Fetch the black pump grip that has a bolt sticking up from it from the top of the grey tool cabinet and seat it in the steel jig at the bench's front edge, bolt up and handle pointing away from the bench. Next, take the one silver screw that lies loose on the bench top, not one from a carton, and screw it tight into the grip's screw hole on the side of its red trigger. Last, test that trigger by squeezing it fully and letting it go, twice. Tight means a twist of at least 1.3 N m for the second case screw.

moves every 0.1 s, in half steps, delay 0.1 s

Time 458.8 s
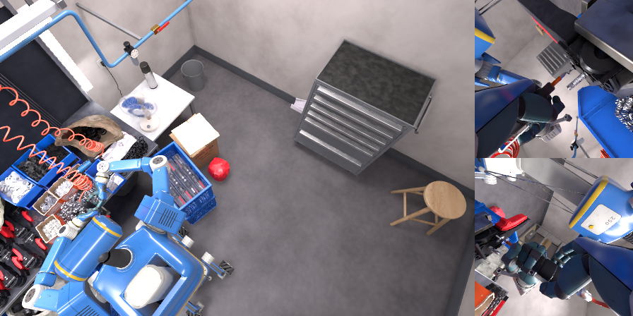C566 R293844336427521435566500425039t515520624i521574626m504573625e391822385 L292858349500503600400500500000t536436602i520464570m505466570e271826225

hold
hold
Lm500490488
hold
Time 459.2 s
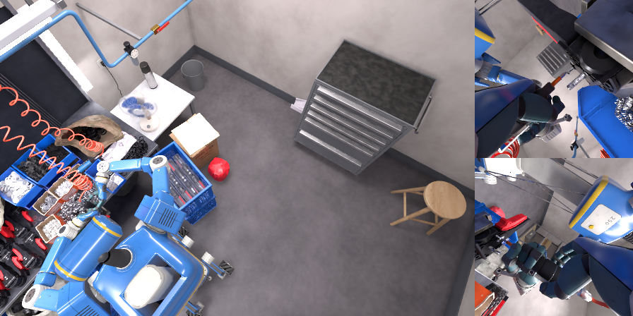C566 R293844336427521435566500425039t515520624i521574626m504573625e391822385 L292858349500503600400500500000t536436602i520464570m506466570e271826225

hold
hold
hold
hold
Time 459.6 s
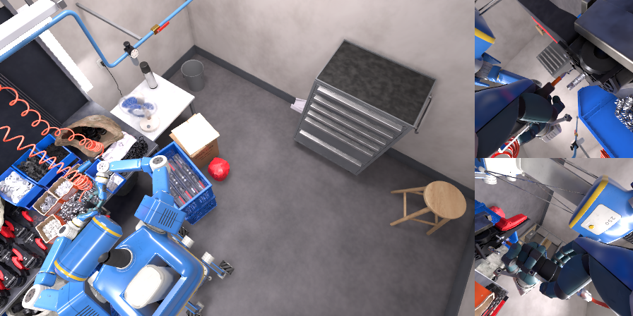C566 R293844336427521435566500425039t515520624i521574626m504573625e391822385 L292858349500503600400500500000t536436602i520464570m506466570e271826225

hold
hold
hold
hold
hold
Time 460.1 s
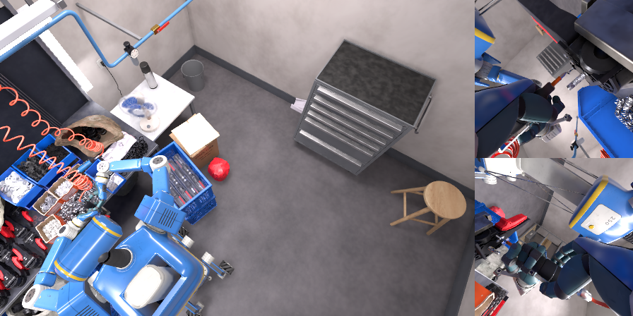C566 R293844336427521435566500425039t515520624i521574626m504573625e391822385 L292858349500503600400500500000t536436602i520464570m506466570e271826225

hold
hold
hold
hold
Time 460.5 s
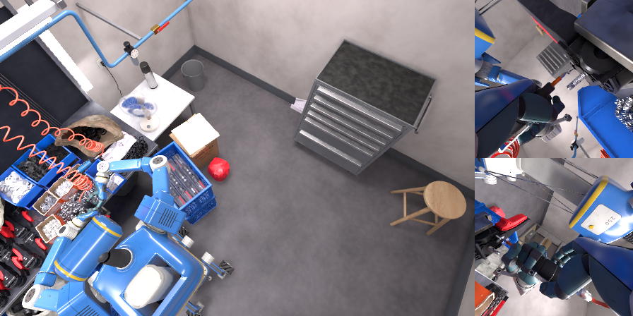C566 R293844336427521435566500425039t515520624i521574626m504573625e391822385 L292858349500503600400500500000t536436602i520464570m506466570e271826225

hold
hold
hold
hold
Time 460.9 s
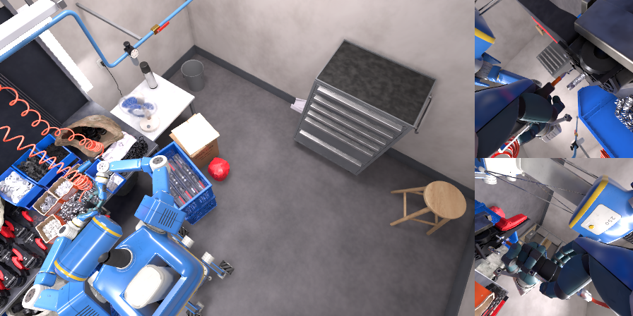C566 R293844336427521435566500425039t515520624i521574626m504573625e391822385 L292858349500503600400500500000t536436602i520464570m506466570e271826225

hold
hold
hold
hold
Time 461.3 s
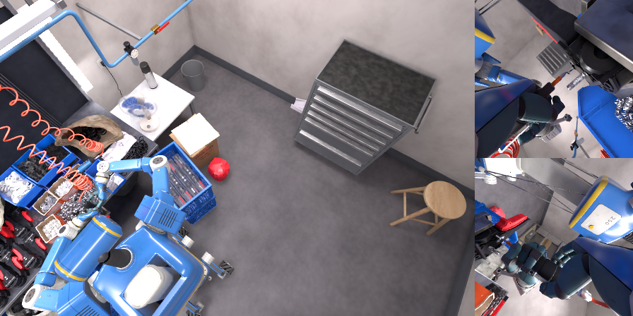C566 R293844336427521435566500425039t515520624i521574626m504573625e391822385 L292858349500503600400500500000t536436602i520464570m506466570e271826225

hold
Lm499490488
hold
hold
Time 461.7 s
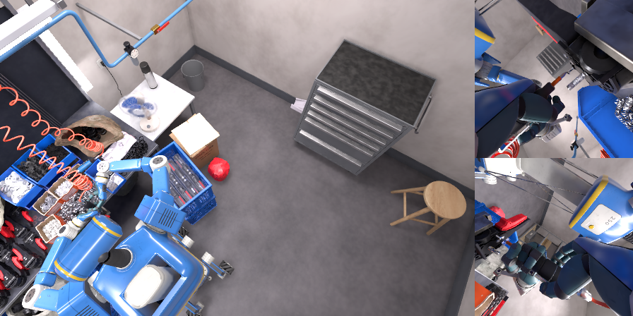C566 R293844336427521435566500425039t515520624i521574626m504573625e391822385 L292858349500503600400500500000t536436602i520464570m506466570e271826225

hold
hold
hold
hold
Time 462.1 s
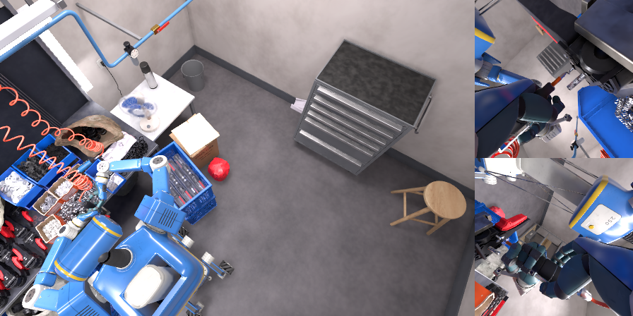C566 R293844336427521435566500425039t515520624i521574626m504573625e391822385 L292858349500503600400500500000t536436602i520464570m505466570e272826225

Lm500490488
hold
hold
hold
